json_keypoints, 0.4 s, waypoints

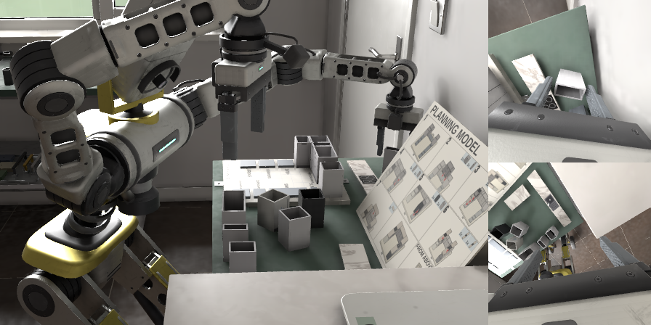R 368 -238 329, 0 0 -100, 0 -100 0, 110. L 532 442 62, 0 0 -100, 99 -11 0, 64. Base. Camera 651 -1025 648, -31 86 -40, 94 34 0
{"right": {"points": [367.9, -238.1, 449.0, 367.9, -173.0, 329.1, 367.9, -303.0, 329.0]}, "left": {"points": [532.0, 441.4, 181.9, 573.3, 437.3, 61.8, 490.1, 446.1, 62.0]}, "base": [0.0, 0.0, 0.000]}

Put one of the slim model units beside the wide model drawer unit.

{"right": {"points": [367.6, -238.2, 449.1, 367.7, -173.2, 329.1, 367.7, -303.2, 329.1]}, "left": {"points": [532.0, 441.4, 178.6, 563.5, 438.4, 58.5, 500.1, 445.1, 58.6]}, "base": [-0.1, 0.0, 0.000]}
